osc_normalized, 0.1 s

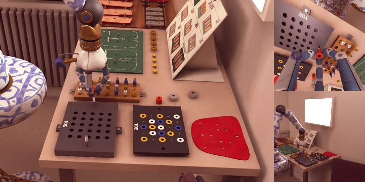R 393 -24 87, 0 0 -100, 8 100 0, 14, tips 0 -15 146, 13 7 146, -14 7 146. Base. Camera 513 -882 702, 1 81 -58, 100 1 4

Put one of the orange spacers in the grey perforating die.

[0.006, -0.001, -0.012, 0.000, 0.000, 0.000, 0.99, 0.000, 0.000, 0.000, 0.000, 0.000, 0.000, 0.000, 0.000, 0.000, 0.000, 0.000, 0.000]
